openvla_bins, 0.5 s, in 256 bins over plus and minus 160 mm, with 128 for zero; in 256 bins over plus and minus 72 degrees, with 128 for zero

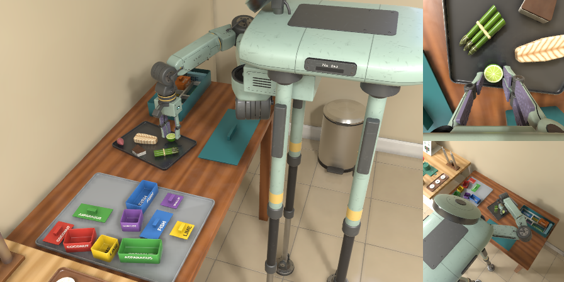R -148 -32 1603, 5 80 60, -88 -25 41, 38. Base. Camera 961, -5 -80 -60

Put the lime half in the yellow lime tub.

113 129 69 127 127 127 77 128 128 128
